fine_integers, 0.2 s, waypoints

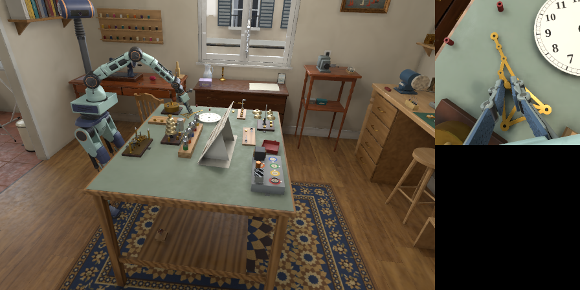R 663 294 29, 30 30 -91, 71 -70 0, 15. Base. Camera 1183 -1716 890, -12 86 -50, 99 15 2
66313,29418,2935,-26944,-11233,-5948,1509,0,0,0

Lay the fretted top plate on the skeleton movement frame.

66215,29216,3835,-26944,-11225,-5932,40,-10,-9,1
